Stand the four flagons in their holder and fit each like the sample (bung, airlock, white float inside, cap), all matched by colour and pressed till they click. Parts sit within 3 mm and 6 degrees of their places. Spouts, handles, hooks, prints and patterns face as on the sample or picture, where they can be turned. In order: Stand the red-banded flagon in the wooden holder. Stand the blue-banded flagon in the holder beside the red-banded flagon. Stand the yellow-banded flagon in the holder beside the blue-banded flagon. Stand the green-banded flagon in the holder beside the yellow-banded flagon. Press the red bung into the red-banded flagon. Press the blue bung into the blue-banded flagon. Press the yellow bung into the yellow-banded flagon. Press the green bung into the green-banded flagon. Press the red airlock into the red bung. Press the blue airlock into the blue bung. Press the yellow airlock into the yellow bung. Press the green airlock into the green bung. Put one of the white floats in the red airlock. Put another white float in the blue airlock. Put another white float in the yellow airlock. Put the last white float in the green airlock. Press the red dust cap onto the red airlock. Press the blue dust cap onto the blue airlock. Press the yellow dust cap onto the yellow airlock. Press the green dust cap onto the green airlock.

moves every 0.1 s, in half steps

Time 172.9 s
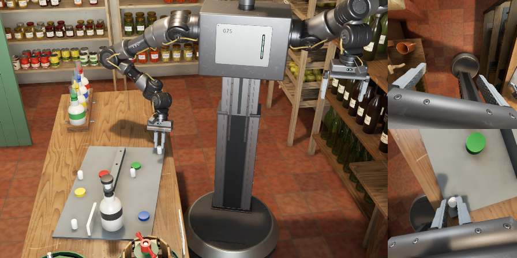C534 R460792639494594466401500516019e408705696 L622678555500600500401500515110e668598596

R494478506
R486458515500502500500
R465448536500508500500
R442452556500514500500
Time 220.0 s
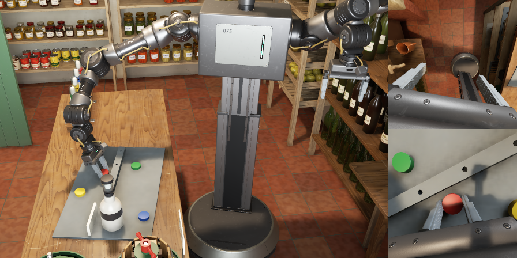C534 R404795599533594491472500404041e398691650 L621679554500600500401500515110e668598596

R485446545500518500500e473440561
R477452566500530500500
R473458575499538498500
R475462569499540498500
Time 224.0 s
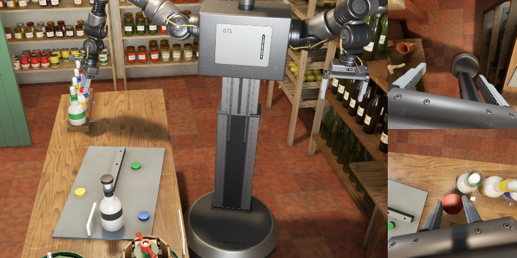C534 R370743690469594485456500590041e407618699 L621678555500600500401500515110e668598596

R483466553502538499500
R482476556500538500500
R481484558501540502500
R479492561500540500500
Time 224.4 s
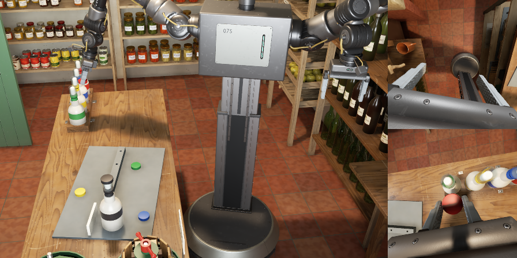C534 R366739700466594493479500598041e410614701 L622679554500600500401500515110e668598596

R478492564500540500500
R479494567500540500500
R479492572503540501500
R476492577502538499500
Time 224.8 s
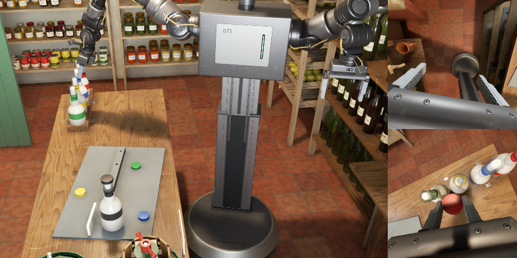C534 R361737716466594504511500599041e410614703 L622678555500600500401500515110e668598596

R474490584500536500500e510512531
R469488596500528500500e523520560
R467488607501516502500e534530582
R465488614501508502500e538542587
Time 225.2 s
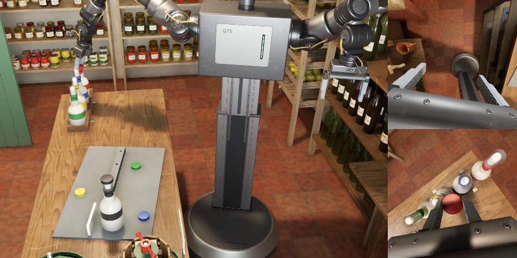C534 R355735736467594509528500596041e414619714 L621678554500600500401500515110e668598596

R464488612e536552581
R463490610e529562571
R465494608e520570557
R467502596e509576541
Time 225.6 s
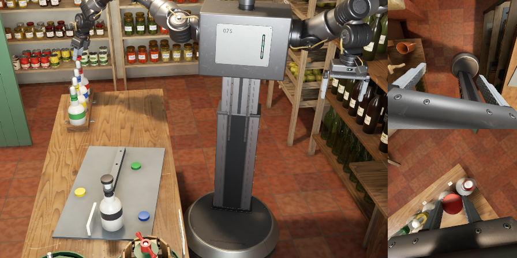C534 R348733758467594510528500596041e421631729 L622679555500600500401500515110e668598596

R472510584e498578526
R479516559e489568512
R487518538e491552505
R493510517e494530502
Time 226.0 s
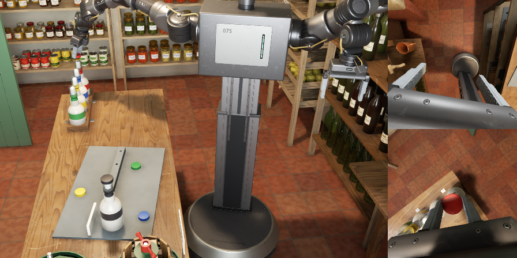C534 R344737770467594510528500596041e420645733 L621678555500600500401500515110e668598596

R497502505
hold
hold
hold
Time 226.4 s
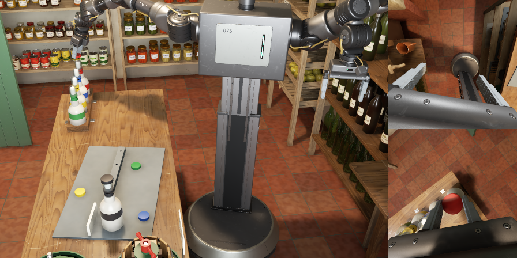C534 R344737770467594510528500596041e420646733 L622679554500600500401500515110e668598596

R500516500
R500532500e496532501
R500532500e499536503
R500522500e501530504
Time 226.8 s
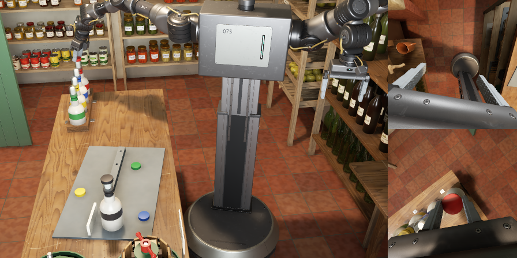C534 R344742770467594510528500596041e420651733 L621679555500600500401500515110e668598596

R501514502
R502512499499500498500
hold
hold
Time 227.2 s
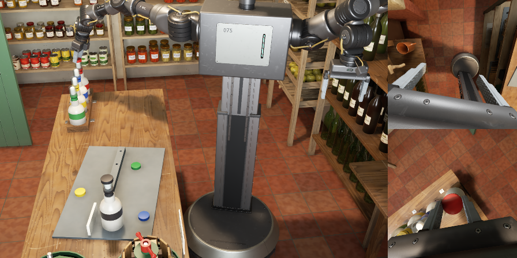C534 R344743770467594510528500596041e419654733 L622679555500600500401500515110e668598596

R500506500500500500500
hold
hold
R501504497
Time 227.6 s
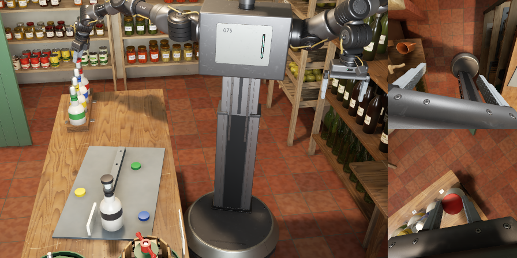C534 R344743770467594510528500596041e419654734 L622679554500600500401500515110e668598596

R501500496
hold
R501500497
R502500499
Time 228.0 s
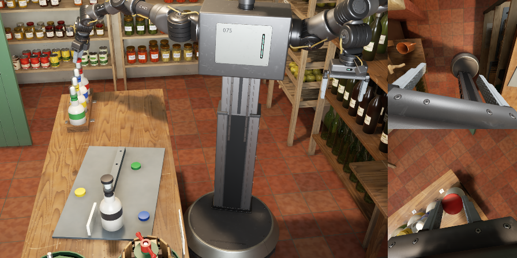C534 R344743770467594510528500596041e420653734 L621678555500600500401500515110e668598596

hold
R500502500
R500504500
hold
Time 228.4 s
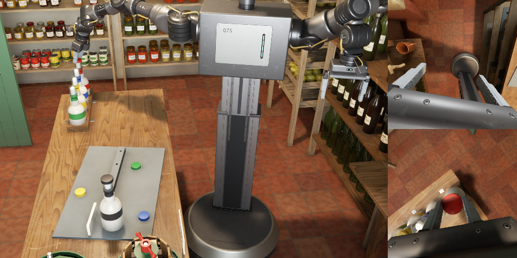C534 R344744770467594510528500596041e420654734 L622678555500600500401500515110e668598596

hold
hold
R500508500
R499516498
R499522498e498524501
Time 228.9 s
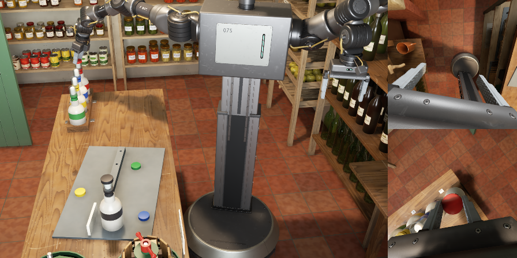C534 R344745770467594510528500596041e419655734 L622678554500600500401500515110e668598596

R499526498e497530499
R499534498e497538497
R497542499e493534492
Re491528492
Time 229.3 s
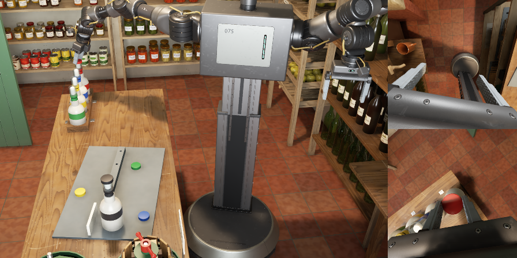C534 R344745770465593511528500596042e420658734 L623679554499600500401499515110e668598596

hold
hold
hold
hold
R499520498
